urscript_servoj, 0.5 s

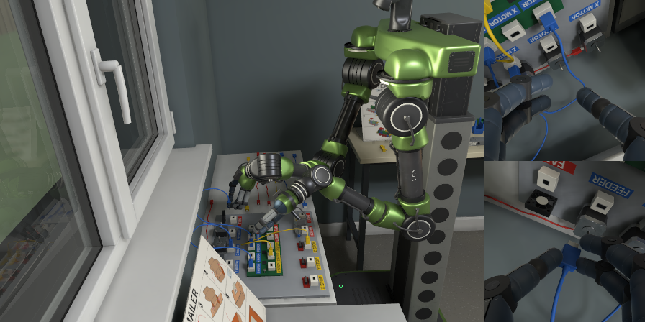R joints -47 30 88 113 105 94, 590 91 136, 51 -9 -85, -35 89 -30, 13, tips 0 -10 145, 12 23 147, -12 16 145. L joints -3 -17 142 132 62 77, 496 291 156, 74 10 -67, 29 84 45, 22, tips 0 20 145, 12 -19 146, -12 -20 147. Torso joints 491. Base. Camera 457 1300 877, 6 -90 -44, -100 -3 -8
servoj([-0.8178, 0.5234, 1.5421, 1.9791, 1.8296, 1.6381]) # right
rq_move(229) # right
set_thumb([0.000, -0.010, 0.145]) # right
set_index([0.012, 0.023, 0.147]) # right
set_middle([-0.012, 0.016, 0.145]) # right
servoj([-0.0564, -0.3010, 2.4708, 2.2987, 1.0858, 1.3375]) # left
rq_move(210) # left
set_thumb([0.000, 0.020, 0.145]) # left
set_index([0.012, -0.019, 0.146]) # left
set_middle([-0.012, -0.020, 0.147]) # left
set_torso([0.491])
set_base([0.000, 0.000, 0.0000])

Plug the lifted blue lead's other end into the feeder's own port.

servoj([-0.8547, 0.5017, 1.3568, 2.0078, 1.7595, 1.8490]) # right
rq_move(254) # right
set_thumb([0.000, 0.006, 0.137]) # right
set_middle([-0.012, -0.007, 0.134]) # right
servoj([0.0518, -0.4108, 2.4478, 2.2480, 0.8032, 1.4174]) # left
set_middle([-0.012, -0.020, 0.146]) # left
set_base([0.000, 0.000, 0.0003])
